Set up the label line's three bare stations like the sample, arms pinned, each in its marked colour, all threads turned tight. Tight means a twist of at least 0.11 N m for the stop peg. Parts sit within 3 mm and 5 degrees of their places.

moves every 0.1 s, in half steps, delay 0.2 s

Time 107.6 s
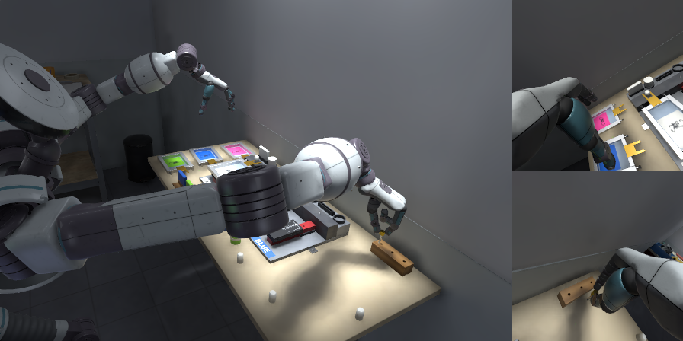C527 R599656469505600499590495456002t521542653i525572655m509555579e501585390 L460622629500600500415500448119t522514652i530370654m506370654e332611606

R398478555499532504500e490474546
R396480557499532504500e490476550
R396484557501530506500e492480554
R398494555501530506500e493488555
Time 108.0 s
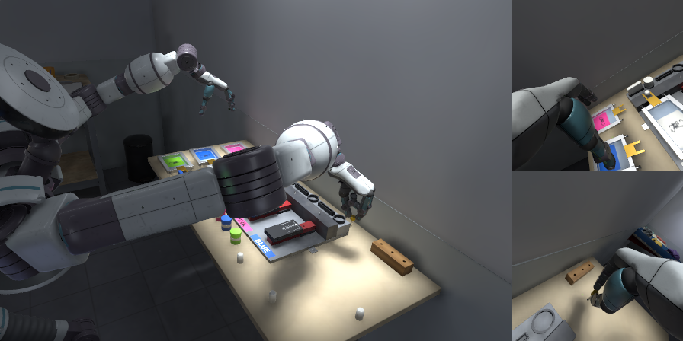C527 R576651480504600499577496436002t521542653i525572655m509556578e499579397 L460622629500600500415500448119t522514652i530370654m506370654e332612606

R400504555499530504500e492492557
R407524552499530504500t503509498
R420546545499528504500
R448558528499522504500
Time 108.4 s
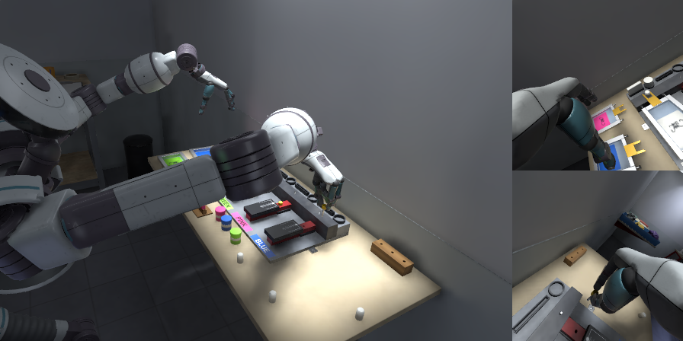C527 R556650491503600500562498422002t521542653i525572655m509556578e498575406 L460622629500600500415500448119t522514652i530370654m506370654e332611606

R477554513499514504500
R496534502500508503500
hold
R497500500
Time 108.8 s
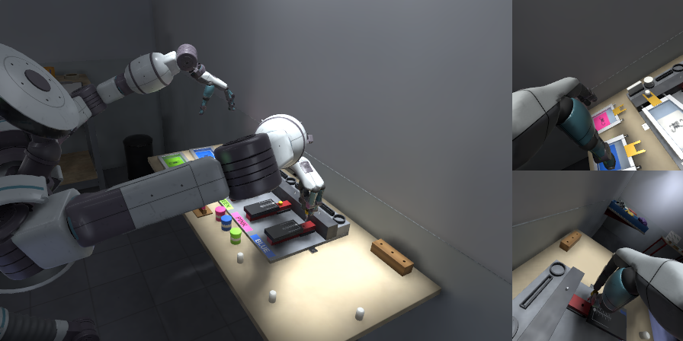C527 R547659497501600499551499414002t522541653i525572655m509556578e498580414 L460622629500600500415500448119t522514652i530370654m506370654e332611606

hold
hold
hold
hold
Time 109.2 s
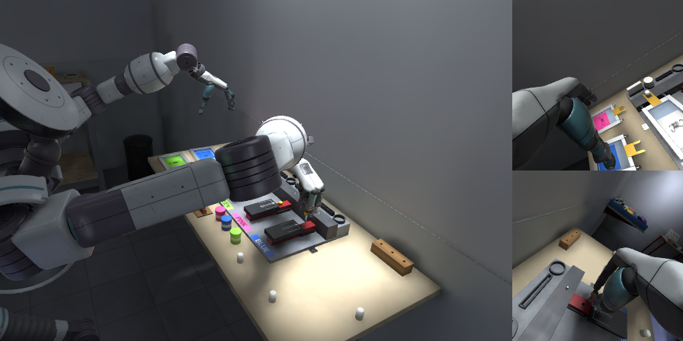C527 R546660497501600499550499413002t522541653i525572655m509556578e499581415 L460622629500600500415500448119t522514652i530370654m506370654e332611606

hold
hold
R496508505497500498500e497498510
R496516509495500496500e496500525
R493522515494500495500
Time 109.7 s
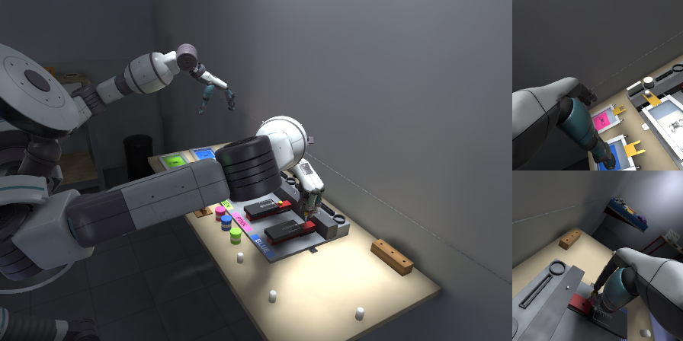C527 R547661497501600499550499413002t522541653i525572655m509556578e499581415 L460622629500600500415500448119t522514652i530370654m506370654e332611606

R495518514494500495500
R497512508
R499504502
hold
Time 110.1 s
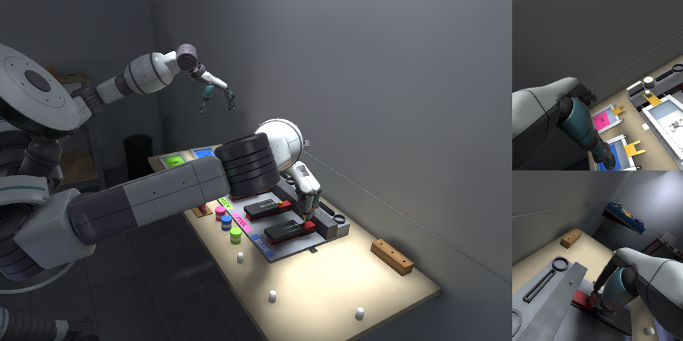C527 R546664499504600495550494414002t522541653i525572655m509556578e498582420 L460622629500600500415500448119t522514652i530370654m506370654e332612606

hold
hold
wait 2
R500502500499502502500
R500504500
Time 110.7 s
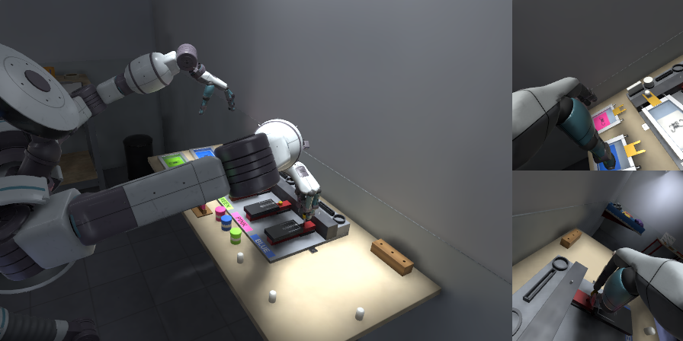C527 R545665499504600495550494414002t522541653i525572655m509556578e498582420 L460622629500600500415500448119t522514652i530370654m506370654e332612606

R499506502
R500506500
R500508500
R501512498
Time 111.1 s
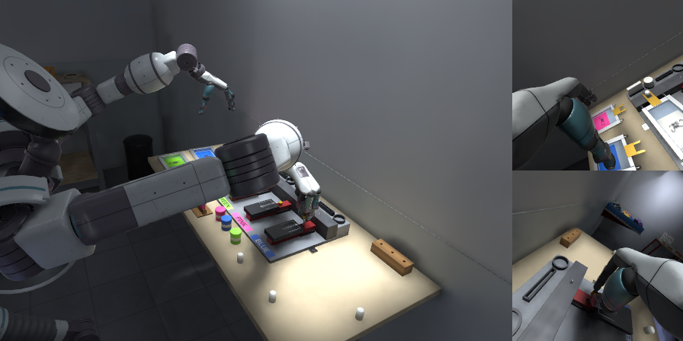C527 R545665499503600494549494413002t522541653i525572655m509556578e498583421 L460622629500600500415500448119t522514652i530370654m506370654e332612606

R500512500
R500512500
R500512500
R500514500
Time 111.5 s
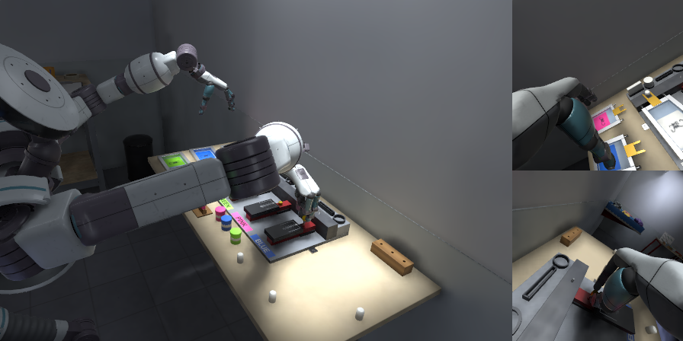C527 R545667499503600494549494413002t522541653i525572655m509556578e498584421 L460622629500600500415500448119t522514652i530370654m506370654e332612606

R500514500
R500512500
R500512500
R498512499
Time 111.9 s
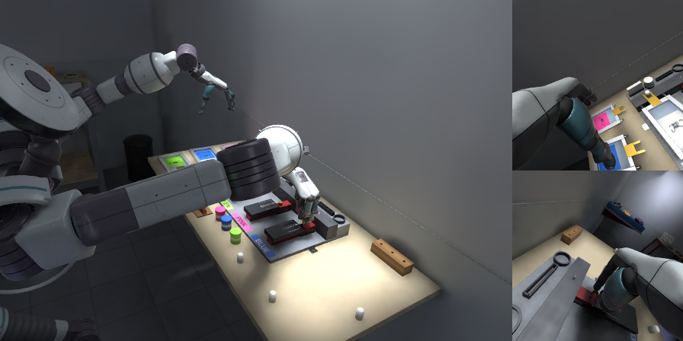C527 R545670499503600494549494413002t522541653i525572655m509556578e499586421 L460622629500600500415500448119t522514652i530370654m506370654e332612606

R498510499
R500508500
R500506500
hold
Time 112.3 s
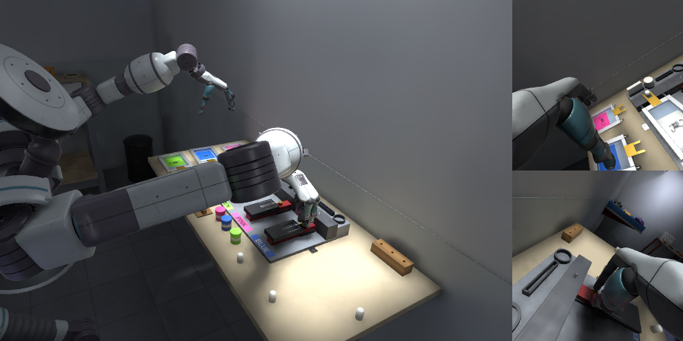C527 R545672499503600494549494413002t522541653i525572655m509556578e499587421 L460622629500600500415500448119t522514652i530370654m506370654e332612606

R500502500t503510497i500491497
hold
hold
R500498500t502508498i501492498
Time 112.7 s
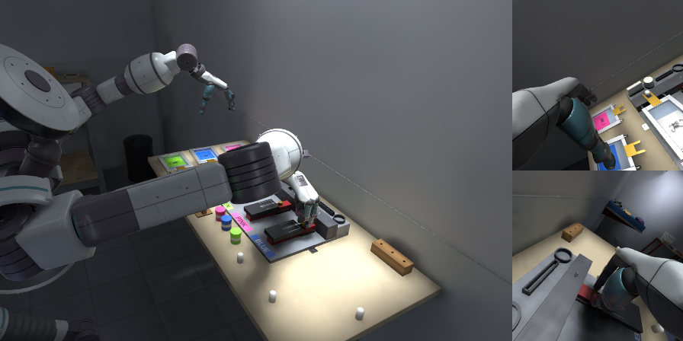C527 R545673499503600494549494413002t522541653i524572655m509556578e499587421 L460622629500600500415500448119t522514652i530370654m506370654e332612606

Rt501503499i501497499
Rt499500500i500500499
R500498500t500499500i500501500
hold
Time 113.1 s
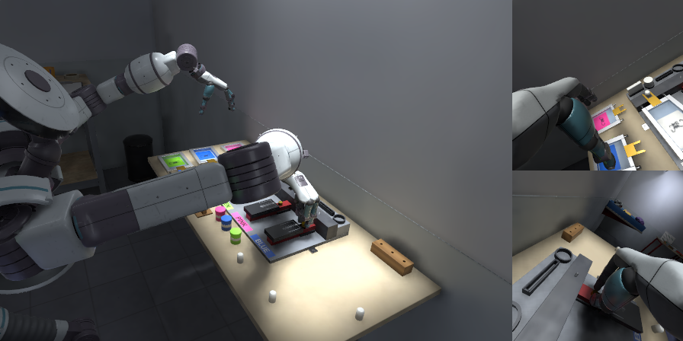C527 R545673499503600494549494413002t523541653i524573655m509556578e499587421 L460622629500600500415500448119t522514652i530370654m506370654e332612606

R500494500t500499500i500501500e496488502
R500484500t500498500i500502500
R499474502t500494500i499506500m500500502
R500480500i499507500m500499506
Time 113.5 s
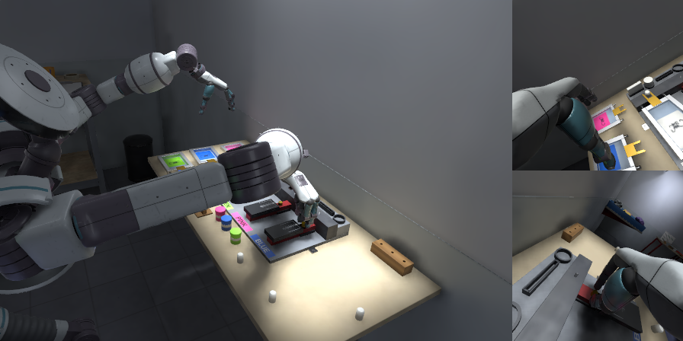C527 R545673499503600494549494413005t522540653i524575655m509556578e499587422 L460622629500600500415500448119t522514652i530370654m506370654e332612606

Rt499497500m500499510
Rm500500506
Rm500500503
Rm500500503
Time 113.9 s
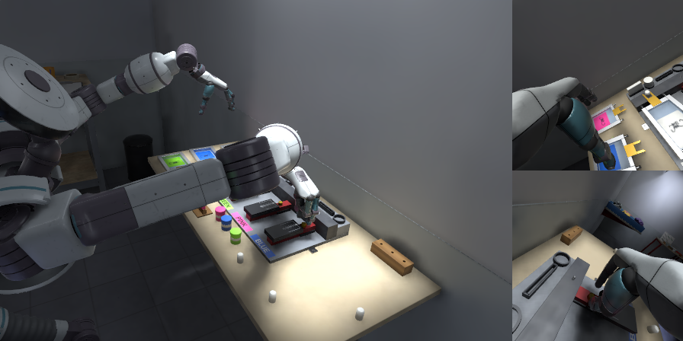C527 R545669499503600494549494413013t522534653i523581655m509554584e498585421 L460622629500600500415500448119t522514652i530370654m506370654e332612606

Rt500498500i500502500
Rt500489502i500514502m499501515
Rt500472502i504530502m497516544
Rt501464500i509538499m498549559
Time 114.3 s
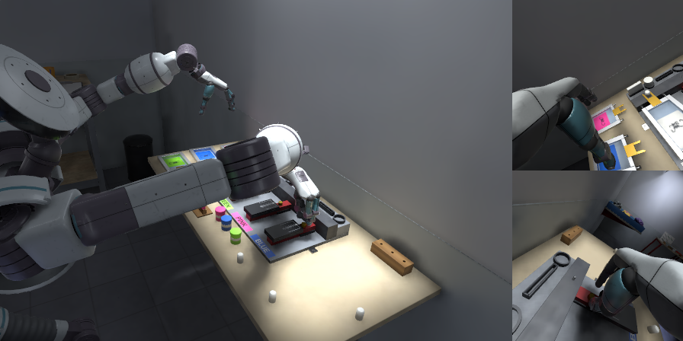C527 R545669499503600494549494413014t521534653i523583655m509554589e498585421 L460622629500600500415500448119t522514652i530370654m506370654e332612606

Rt501467497i509530496m501565546
Rt500478496i507517496m503551518
Ri503507498m503530502
Rm501515500
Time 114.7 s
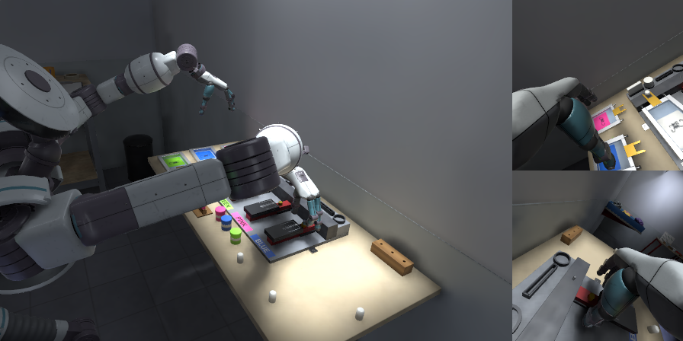C527 R545669499503600494549494413093t522497654i531623655m507599652e498585421 L460622629500600500415500448119t522514652i530370654m506370654e332612606

Rm500508500
hold
R492494494500496500500t500508501i500492501m500495499
R477484485500488500500t500512501i500489501m500491500
